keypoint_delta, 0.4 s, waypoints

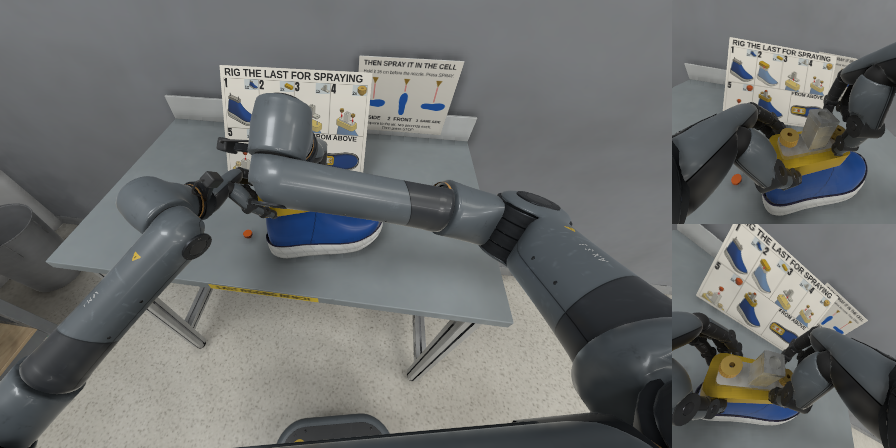R -64 391 422, -1 100 1, 21 -1 98, 21, tips 17 20 124, 26 71 125, 6 44 74, -13 40 66. L -139 427 408, 69 71 15, 21 0 -98, 52, tips 17 -12 124, 27 -79 125, 6 -80 125, -15 -73 121. Base. Head -4 51. Camera 594, 0 78 63, 100 0 0

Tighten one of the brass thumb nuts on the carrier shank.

R501500500501500505499500496t500503500i500499500m500500500r500500500 L498500500497500515503500486t504460489i498526494m500515496r500500500 B500500500 E501500
